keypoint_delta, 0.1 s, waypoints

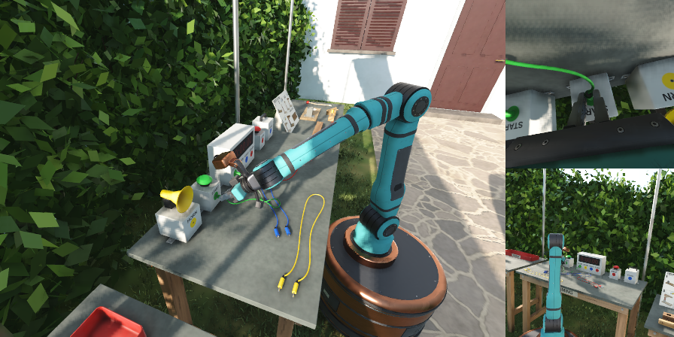R -104 560 723, -72 63 27, -35 0 -93, 14. Camera 618, 1 51 86, 100 -1 0

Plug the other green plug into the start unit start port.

R481500507495501488505501513
